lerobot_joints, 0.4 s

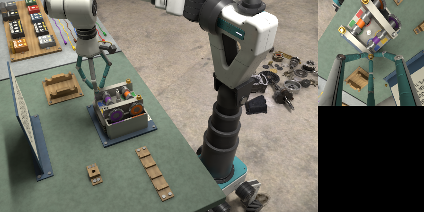R joints 102 55 -87 105 -82 99 -134, 480 -207 134, 0 0 -100, 100 9 0, 21, tips 0 -17 199, 15 8 200, -15 8 199. Torso joints 320. Camera 760 571 777, -42 -60 -68, -82 57 0
{"j1.pos": 102.2, "j2.pos": 54.6, "j3.pos": -86.5, "j4.pos": 105.0, "j5.pos": -82.5, "j6.pos": 99.1, "j7.pos": -134.1, "grip.pos": 12, "thumb_x.pos": 0.0, "thumb_y.pos": -17.4, "thumb_z.pos": 199.4, "index_x.pos": 14.7, "index_y.pos": 8.4, "index_z.pos": 199.6, "middle_x.pos": -14.6, "middle_y.pos": 8.2, "middle_z.pos": 199.3, "t1.pos": 319.7}

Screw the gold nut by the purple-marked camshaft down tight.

{"j1.pos": 102.3, "j2.pos": 54.7, "j3.pos": -86.7, "j4.pos": 104.9, "j5.pos": -82.3, "j6.pos": 99.0, "j7.pos": -122.0, "grip.pos": 0, "thumb_x.pos": 0.0, "thumb_y.pos": -8.1, "thumb_z.pos": 199.5, "index_x.pos": 8.1, "index_y.pos": 4.5, "index_z.pos": 199.7, "middle_x.pos": -7.7, "middle_y.pos": 4.7, "middle_z.pos": 199.4, "t1.pos": 319.7}
